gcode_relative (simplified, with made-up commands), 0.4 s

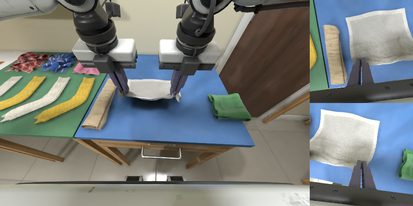R 409 -68 917, 17 4 -99, 2 -100 -4, 5. L 416 109 919, 18 -1 -98, -5 -100 1, 5. Base. Head 0 52. Camera 145 0 1181, 62 0 -78, 0 -100 0

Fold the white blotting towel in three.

T1 G91 G1 X-15.0 Y1.3 Z-2.6 A0.0 B2.1 C0.0 S7.0
T2 G91 G1 X-15.8 Y1.4 Z-2.3 A0.0 B2.1 C0.0 S6.6
